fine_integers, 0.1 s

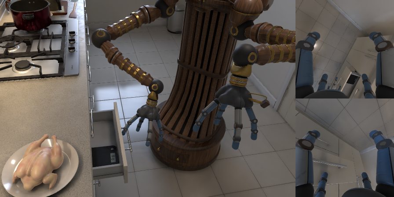R 647 -5 653, 52 7 -85, 59 69 42, 195, tips 0 -110 179, 110 0 179, 0 110 179, -109 0 179. L 762 434 1046, 41 11 -91, 75 52 40, 195, tips 0 110 179, 110 0 179, 0 -110 179, -110 0 179. Camera 1518 565 1760, -66 -41 -63, -55 83 3
64712,-474,65302,10032,24348,3789,19540,0,-11003,17865,10997,32,17858,-20,10977,17876,-10922,-12,17904,76243,43429,104566,13301,24609,4266,19540,0,10975,17883,10985,1,17878,-1,-10981,17880,-10984,0,17878

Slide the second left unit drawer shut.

68707,-4468,65114,9972,24083,3469,19507,0,-10943,17849,10965,28,17869,-25,10970,17882,-12132,-98,17374,76253,43413,104570,13304,24614,4274,19540,0,10979,17881,10987,1,17877,-1,-10987,17877,-10987,-1,17877
